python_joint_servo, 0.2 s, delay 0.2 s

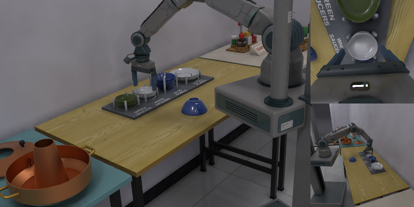R joints -16 60 16 74 -18 48 -72, 629 270 69, 0 0 -100, 95 31 0, 110. Torso joints 572. Base. Camera -896 1017 679, 82 -43 -38, -49 -87 -8
arm.servo_j([-0.286, 1.056, 0.273, 1.283, -0.318, 0.841, -1.253])
arm.gripper.move(0.110)
torso.move(0.572)
base.move(0.000, 0.000, 0.000)

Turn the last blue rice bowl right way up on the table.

arm.servo_j([-0.506, 0.924, 0.062, 1.512, -0.452, 0.777, -1.053])
arm.gripper.move(0.062)
